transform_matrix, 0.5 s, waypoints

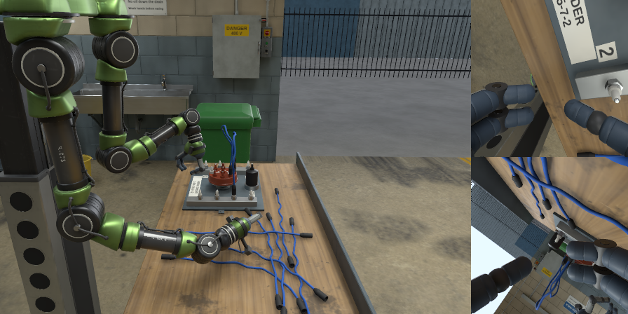R 529 34 104, 34 87 -35, -77 4 -63, 30, tips 0 -24 129, 12 23 131, -12 23 131. L 280 382 136, -33 1 -94, 86 -42 -30, 26, tips 0 22 129, 12 -21 131, -12 -21 131. Base. Camera 476 -1004 750, 1 93 -36, 100 0 1
right matrix: 0.540 -0.772 0.335 0.529 -0.484 0.041 0.874 0.034 -0.689 -0.634 -0.351 0.104; gripper: 0.030; thumb: 0.000 -0.024 0.129; index: 0.012 0.023 0.131; middle: -0.012 0.023 0.131
left matrix: 0.401 0.855 -0.328 0.280 0.907 -0.422 0.009 0.382 -0.130 -0.301 -0.945 0.136; gripper: 0.026; thumb: 0.000 0.022 0.129; index: 0.012 -0.021 0.131; middle: -0.012 -0.021 0.131
base: 0.000 0.000 0.000

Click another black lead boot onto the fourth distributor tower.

right matrix: 0.541 -0.772 0.335 0.529 -0.483 0.041 0.874 0.034 -0.689 -0.635 -0.351 0.104; middle: -0.012 0.024 0.131
left matrix: 0.649 0.730 -0.214 0.300 0.760 -0.638 0.125 0.240 -0.045 -0.244 -0.969 0.095; index: 0.012 -0.021 0.130; middle: -0.012 -0.021 0.130
